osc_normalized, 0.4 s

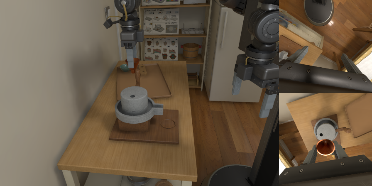R 617 -106 304, 0 0 -100, -37 -93 0, 53. L 349 201 267, 0 0 -100, 0 100 0, 110. Camera 741 632 605, -16 -85 -51, -97 22 -5

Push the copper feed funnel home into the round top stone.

[0.032, 0.101, -0.304, 0.000, 0.000, 0.000, 0.27, 0.000, 0.000, 0.000, 0.000, 0.000, 0.000, -1.00]
